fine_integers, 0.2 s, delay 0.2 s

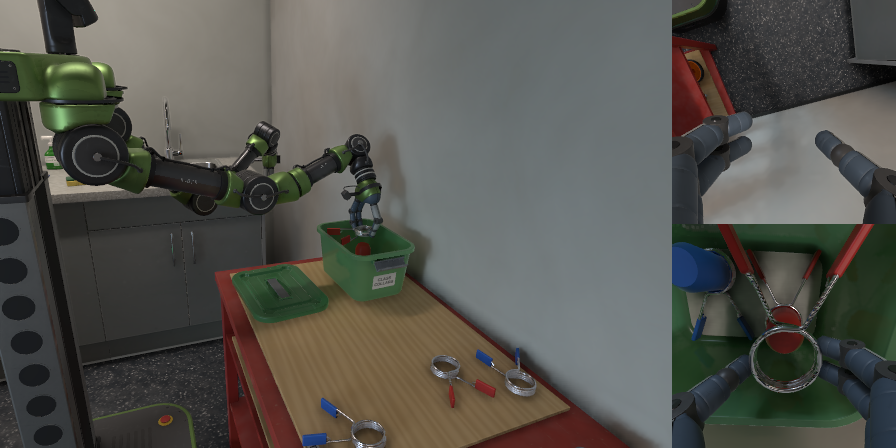R 763 -117 150, 0 0 -100, -19 98 0, 50, tips 0 -33 145, 12 35 146, -12 34 146. L 627 460 140, 0 -1 -100, 36 93 -1, 54, tips 0 36 146, 12 -35 147, -12 -35 147. Base. Camera 187 -1206 598, 38 86 -33, 92 -39 3
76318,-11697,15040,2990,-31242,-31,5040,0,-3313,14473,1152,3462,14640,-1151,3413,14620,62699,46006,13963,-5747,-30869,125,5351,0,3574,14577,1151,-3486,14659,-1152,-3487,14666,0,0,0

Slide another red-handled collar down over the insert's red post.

76420,-11774,9372,2897,-31261,-50,3583,0,-932,13778,1151,1187,14050,-1151,1378,14154,62697,46006,13969,-5747,-30870,102,5409,0,3568,14582,1152,-3537,14664,-1152,-3564,14671,4,-2,-2
